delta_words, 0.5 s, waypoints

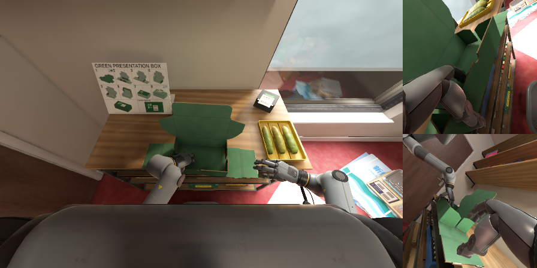R 274 611 184, -62 72 32, -64 -70 32, 69, tips 17 3 123, 27 86 125, 6 90 125, -13 41 67. L -83 668 215, -9 100 -2, -68 -8 -73, 96, tips 18 8 122, 29 -106 123, 6 -107 124, -13 -40 67. Base. Head 0 58. Camera 1491, 0 85 53, 100 0 0

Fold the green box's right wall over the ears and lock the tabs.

R down 65 near 16 tipaway 4 cw 3 tipleft 10 close 18t500508500i500497500m500495500r500499500 L left 3 down 10 near 3 tipnear 2 tipleft 1t500500500i500500500m500504502r500501500 B500500500 E501500
